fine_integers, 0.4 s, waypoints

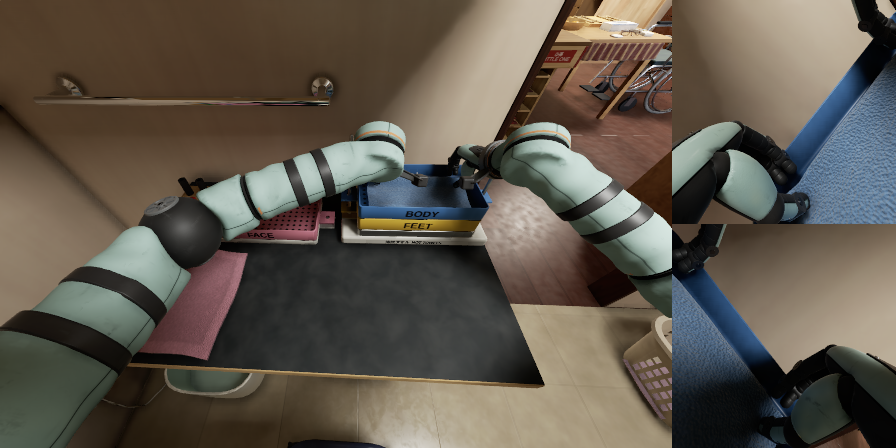R 692 -236 116, 26 0 -97, 95 15 26, 20, tips 13 23 105, 18 55 105, 4 56 105. L 693 -63 117, 26 0 -96, -96 12 -26, 19, tips 13 -23 104, 18 -56 105, 3 -55 105. Base. Head 3 32. Camera 232 3 469, 66 5 -75, 5 -100 -2
69153,-23603,11632,19082,22228,2544,1984,1279,2310,10452,1751,5538,10527,357,5570,10536,69329,-6298,11694,-19466,21895,-2604,1942,1272,-2323,10415,1790,-5569,10514,303,-5483,10512,0,0,0,537,5586

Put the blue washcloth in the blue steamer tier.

68771,-23511,14075,19003,22333,2556,2429,1280,2011,10452,1751,5739,10527,358,5770,10537,68872,-6122,14104,-19320,22025,-2543,2490,1272,-2124,10415,1790,-5769,10514,303,-5951,10550,1,-7,5,545,5566
